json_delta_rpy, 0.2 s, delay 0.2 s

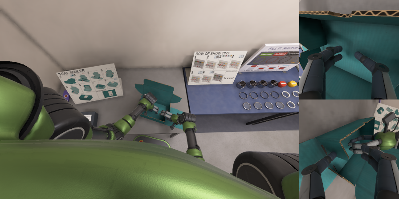R 356 -34 71, 21 80 -56, 14 55 83, 60, tips 0 -40 145, 12 37 147, -12 37 147. L 388 54 27, -3 -43 -90, 7 90 -43, 29, tips 0 22 144, 12 -25 147, -12 -24 146. Base. Camera 84 12 1002, 38 9 -92, 24 -97 0

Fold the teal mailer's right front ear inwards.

{"right": {"position": {"x": -0.7, "y": 1.3, "z": 0.5}, "grip": 0.46, "thumb": {"thumb_x": 0.0, "thumb_y": 1.0, "thumb_z": -0.4}}, "left": {"grip": 0.49, "thumb": {"thumb_x": 0.0, "thumb_y": 1.2, "thumb_z": 0.0}}}
